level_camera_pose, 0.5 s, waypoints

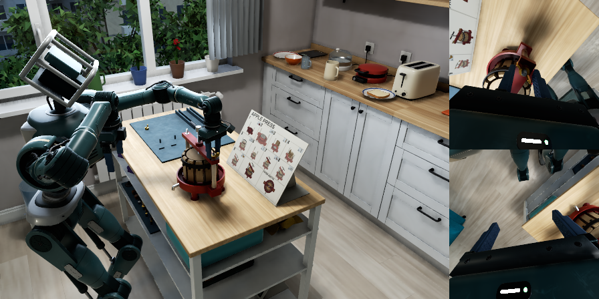R -371 640 1078, -1 100 0, 0 0 100, 110. L -52 757 1314, 0 100 0, -72 0 -70, 36. Base. Camera 1000, 0 49 87, 100 1 0
R407660519499600500500500600110 L487689579500600500428500430036 B500500500

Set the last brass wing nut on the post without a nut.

L484664583500600500428500430036
